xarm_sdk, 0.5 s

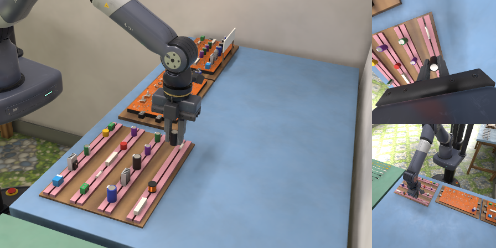R 622 80 75, 0 0 -100, 98 20 0, 21. Base. Camera 1107 -740 696, -41 75 -52, 85 52 6
arm.set_servo_cartesian([621.8, 79.8, 74.7, -179.9, 0.2, 101.7])
arm.set_gripper_position(161)
base.move(0.0, 0.0, 0.0)

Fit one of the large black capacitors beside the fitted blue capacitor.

arm.set_servo_cartesian([587.6, 160.8, 99.5, -179.5, -0.3, 127.8])
arm.set_gripper_position(0)
